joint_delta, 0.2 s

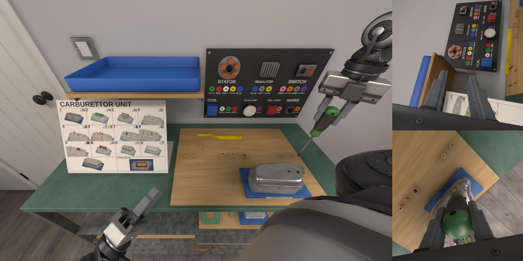R joints 60 127 -58 110 -70 91 54, 188 -547 288, 0 1 -100, -92 -39 -1, 32. L joints 62 30 -125 104 -106 -58 -127, 330 -55 141, 30 -91 30, 32 -20 -93, 30. Torso joints 481. Base. Head -33 40. Camera 111 -46 524, 64 -42 -64, -54 -84 0

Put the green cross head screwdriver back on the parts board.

R459366491313545534576490 L499499500498499499501500 B500500500
